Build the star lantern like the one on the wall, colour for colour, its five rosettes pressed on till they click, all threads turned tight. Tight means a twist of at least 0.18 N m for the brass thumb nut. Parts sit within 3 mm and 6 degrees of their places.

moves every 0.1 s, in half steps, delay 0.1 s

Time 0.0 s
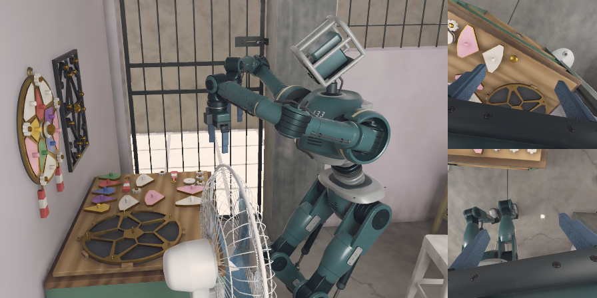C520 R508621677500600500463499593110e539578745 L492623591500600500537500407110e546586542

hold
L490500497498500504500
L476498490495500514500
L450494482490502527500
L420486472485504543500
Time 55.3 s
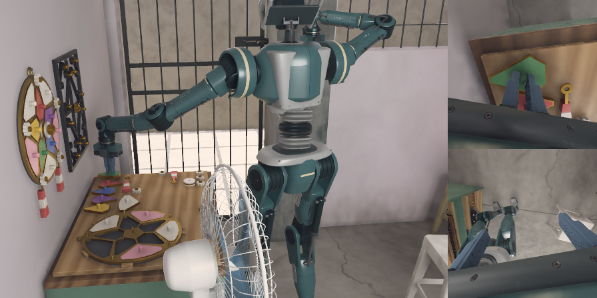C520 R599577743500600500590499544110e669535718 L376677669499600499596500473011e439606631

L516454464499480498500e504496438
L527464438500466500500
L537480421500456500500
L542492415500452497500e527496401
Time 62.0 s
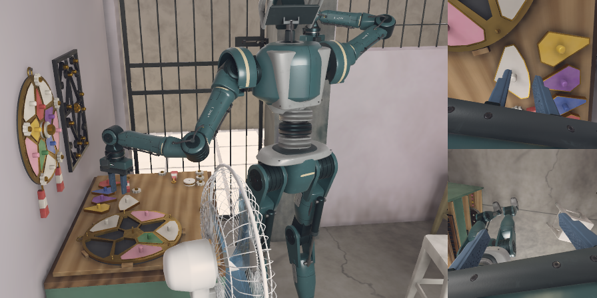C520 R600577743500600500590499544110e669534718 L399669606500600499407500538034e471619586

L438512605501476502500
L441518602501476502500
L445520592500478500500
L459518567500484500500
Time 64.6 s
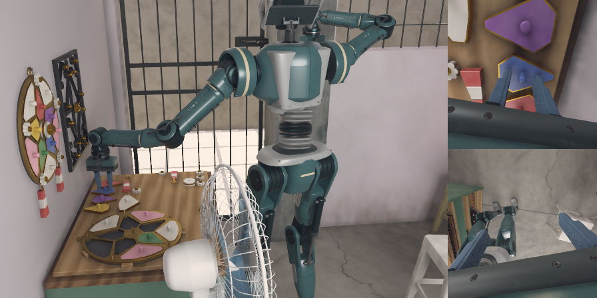C520 R599577743500600500590499544110e669535718 L379680633500600499401500510034e450616609

hold
L500500500500500500466
hold
hold
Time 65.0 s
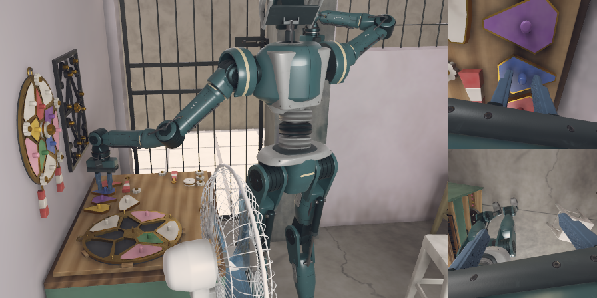C520 R600577743500600500590500544110e669535718 L379681633500600499401500510026e450616610

hold
hold
hold
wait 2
L500488500e503504500
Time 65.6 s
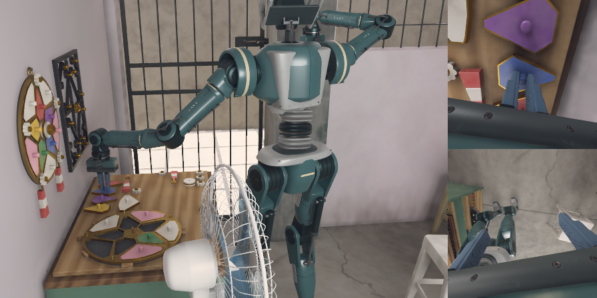C520 R600577743500600500590500544110e669535718 L379680633500600499401500510012e450616610

L502476499e502502496
L502462496500502500500
L505454489500508500500
L520460470500528500500
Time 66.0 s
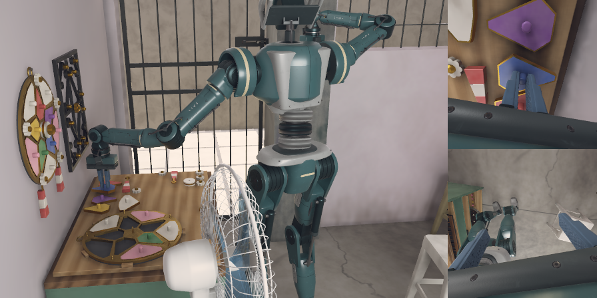C520 R599577743500600500590499544110e669535718 L379676633500600499401500511012e450616608

L541474448500552500500
L559488428500574500500
L569496415500588500500e567494409
L573500407500596500500e575488413
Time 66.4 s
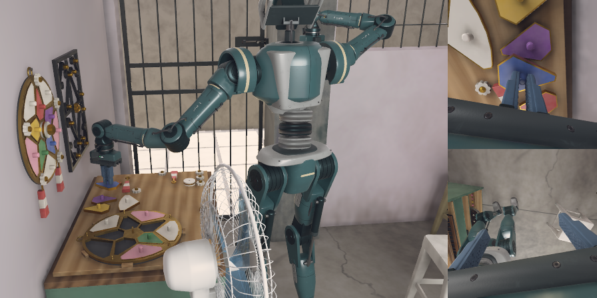C520 R599577743500600500590499544110e669535718 L385670625499600499407499538012e457614594

L574500404500598500500e578478416
L575500406500598500500e578470421
L577500405499598498500e579464428
L575500406499598498500e585484450
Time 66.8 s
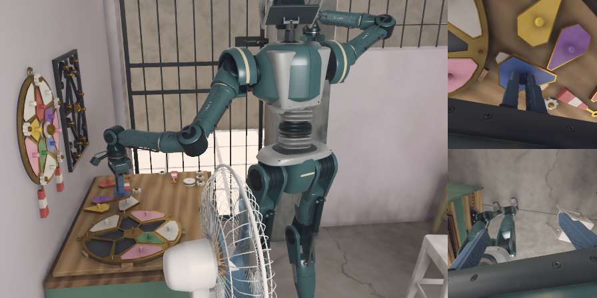C520 R599577743500600500590500544110e669534718 L403670603499600500463499593012e474610575

L573500407500598500500e592508473
L575500409500596500500e590508481
L573500410498594501500e585492480
L570506412497592500500e579502492
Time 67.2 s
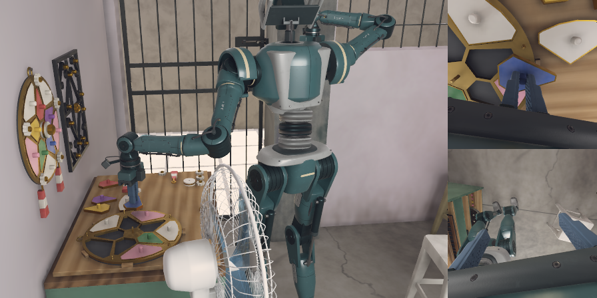C520 R600577743500600500590499544110e669535718 L420669582500600501534499594012e494609567

L563512420497586500500e569520509
L548520440499564498500e549524516
L532524462500542500500e529520516
L514520482500522500500e513514511
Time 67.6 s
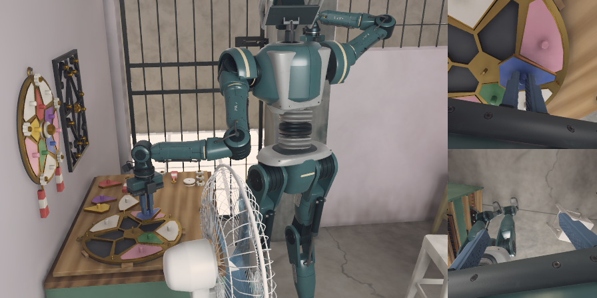C520 R600577743500600500590500544110e669534718 L433672566500600500581500558012e508611568

L504514495e502508506
L500508500
hold
hold
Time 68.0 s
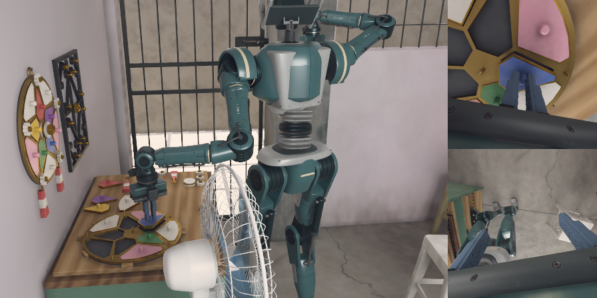C520 R599577743500600500590499544110e669534718 L435675563500600500587500550012e510613569

hold
L500506500494500505500
L497512500490500510500
L498514501493500507500
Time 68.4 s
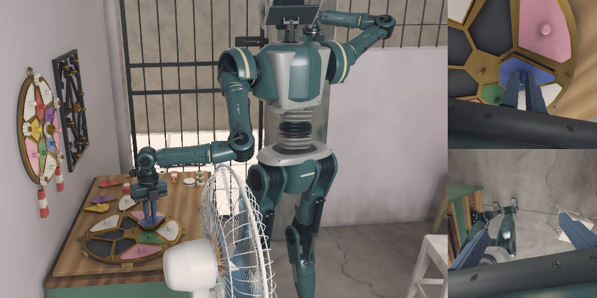C520 R599577743500600500590499544110e669534718 L435676563499600498587502550012e511613569

L501512502
L502506503
L505502504
L504502502505500494500
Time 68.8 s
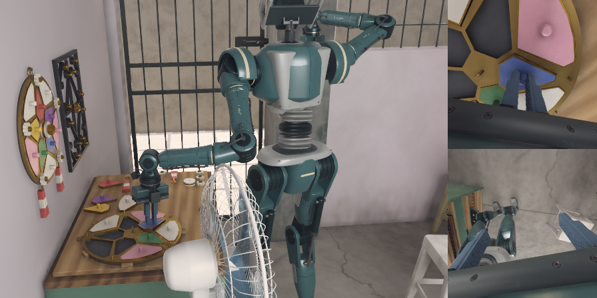C520 R599577743500600500590499544110e669535718 L435678564495600495586507550012e513614570

L500504500509500489500
L499508498
L499510498
L500506500500500500500
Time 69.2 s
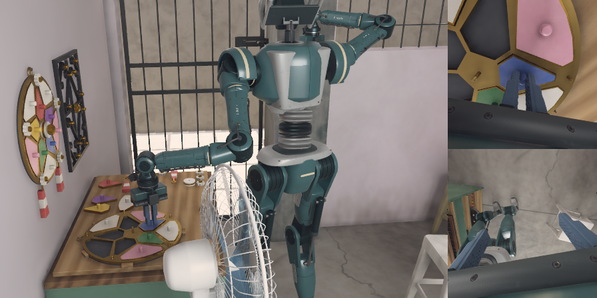C520 R599577743500600500590499544110e669535718 L435680563500600499587500550012e510614570

L498502501
hold
L500502500
L502502499500500500512
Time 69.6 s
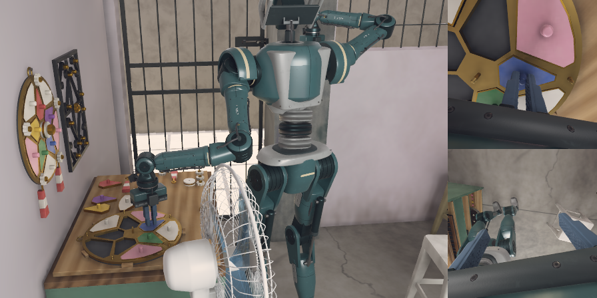C520 R600577743500600500590500544110e669534718 L435680564500600499587500550012e509614570

hold
hold
hold
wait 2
L492488513500504500500
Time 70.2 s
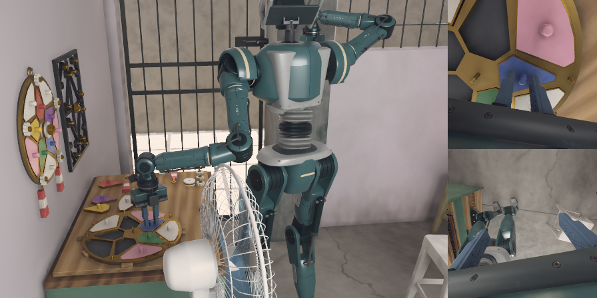C520 R600577743500600500590500544110e669535718 L435680563500600499587500550024e509614570

L481474531500508500500
L464462556500514500500e468502501
L452458580500520500500e451504504
L441464595500524500500e436504507
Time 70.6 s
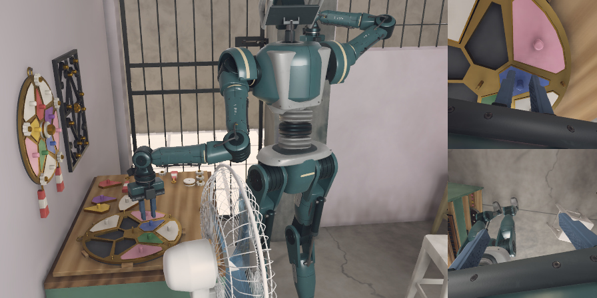C520 R600577743500600500590500544110e669534718 L431675570500600499589500545024e506614570

L439474599500526500510e425506513
L438488602502526499500e419508522
L436496603502526499500e417506528
L436500603500526500500e414504535
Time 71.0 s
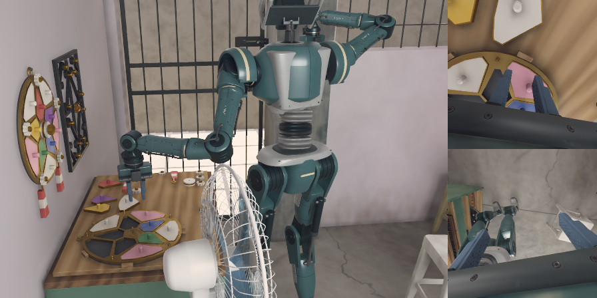C520 R600577743500600500590500544110e669535718 L418670591500600499596500527034e491615573

L436500603500526500500e413502541
L436500603501526502500e415498547
L436500603501526502500e416494554
L438500605500526500500e416490561
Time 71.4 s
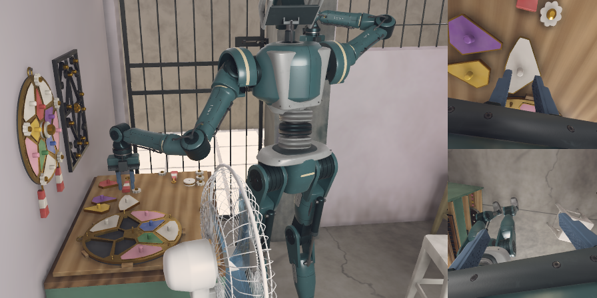C520 R600577743500600500590500544110e669535718 L404669614500600499600500508034e472616581

L438500605502526499500e419486569
L438506605503526500500e425486577
L438512605501526502500e431488589
L441518600501524502500e443492598
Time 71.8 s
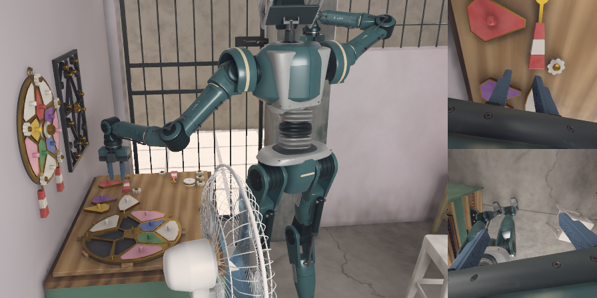C520 R600577743500600500590499544110e669535718 L390670636501600499599499488034e454613597

L445522592501522502500e456494603
L461520568501518502500
L476514542501512502500
L490508520
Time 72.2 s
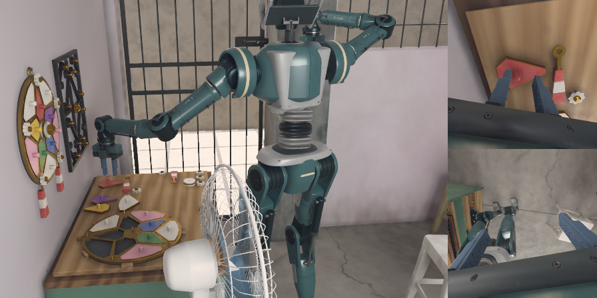C520 R599577743500600500590499544110e669534718 L379674654500600498596499473034e443611617

L499504508
hold
hold
L500492497502502499500
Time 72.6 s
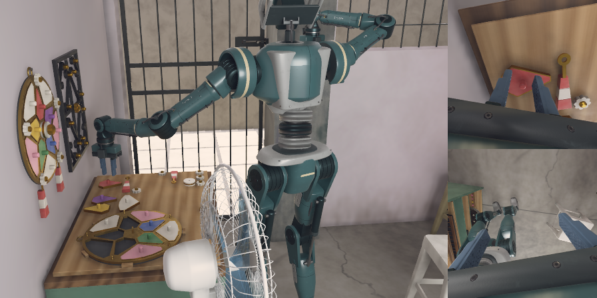C520 R600577743500600500590499544110e669534718 L378675657499600498596500470034e443611621

L500486493502506499500
L499490478500514500500
L499500468500522500500
L498508474500518500500
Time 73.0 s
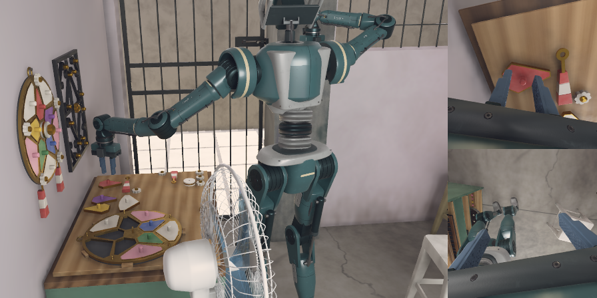C520 R600577743500600500590500544110e669534718 L377673655500600499594500465034e442610618

L498512487500510500500
L499510496
hold
hold
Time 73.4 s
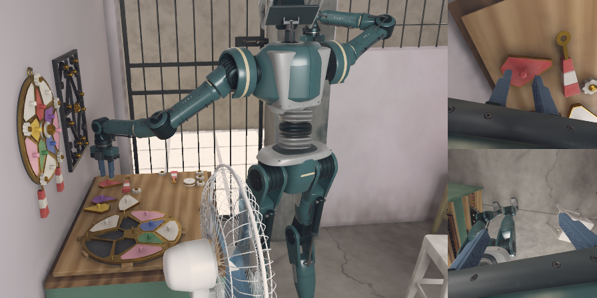C520 R599577743500600500590500544110e669535718 L377675651500600499590500457034e443609616

hold
L500514500
L500526500
L500528500
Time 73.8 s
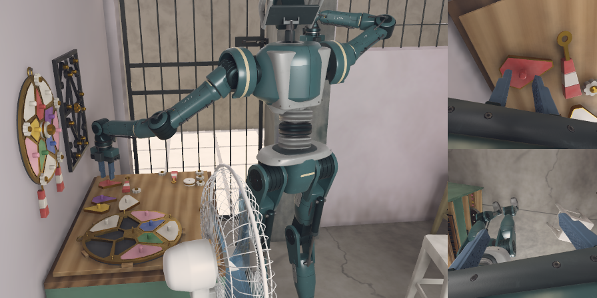C520 R600577743500600500590500544110e669534718 L377676651500600499590500457034e443610616

L500522500
L500512500
L500504500
hold
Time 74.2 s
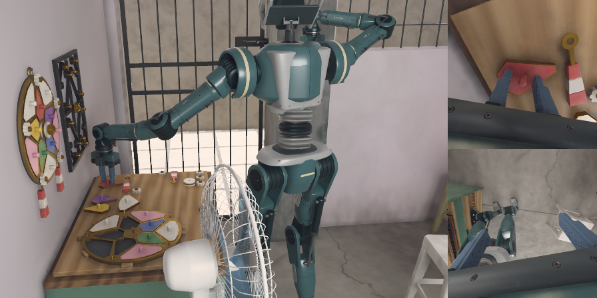C520 R600577743500600500590500544110e669534718 L377681651500600499590500457034e443611618

L500500500500500500466
hold
hold
hold
hold
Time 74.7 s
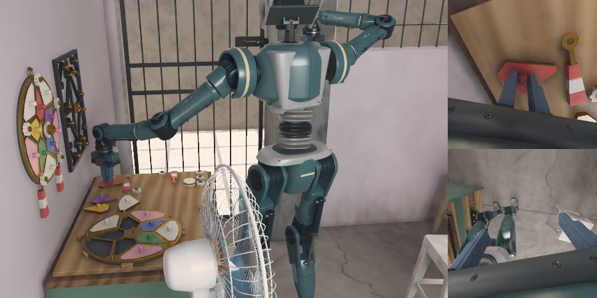C520 R600577743500600500590500544110e669534718 L377681651500600499590500457013e443611618

hold
hold
hold
L502488496500496500500
L505474489500490500500
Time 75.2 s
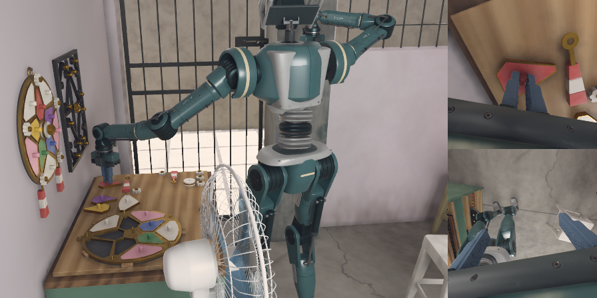C520 R599577743500600500590499544110e669534718 L377680651500600499590500457012e443611618

L517458465502470499500e514498448
L532448439502448499500e527502421
L544452414499426498500e542504408
L550462399499410498500e555512413
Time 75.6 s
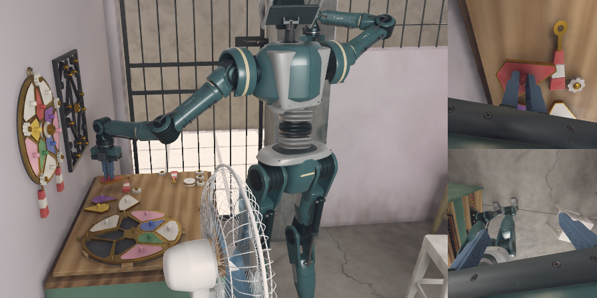C520 R599577743500600500590499544110e669534718 L382671642500600500599500484012e446610607

L550478392499400498500e567524426
L548492389499400498500e570530444
L545500388499400498500e571532458
L539502387499400498500e564518459
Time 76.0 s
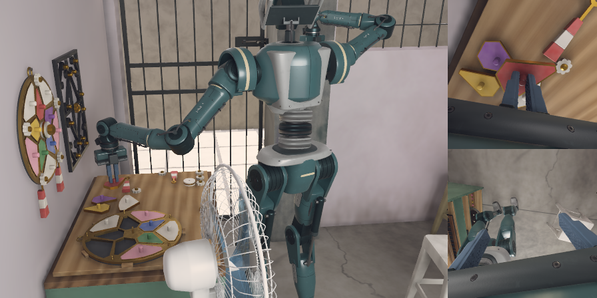C520 R600577743500600500590500544110e669535718 L393667619500600500584500554012e460615591

L535504388499400498500e555506460
L533504389499400498500e551504468
L529502387499398498500e544496468
L523502389499400498500
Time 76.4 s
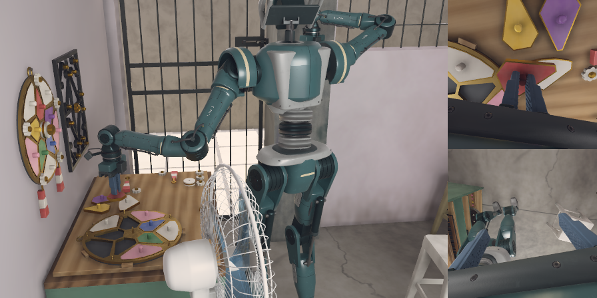C520 R599577743500600500590499544110e669534718 L399667598500600500533499594012e473617583

L519502390499400498500
L516506389499402498500e517490480
L510514389497402500500
L506520392498404501500
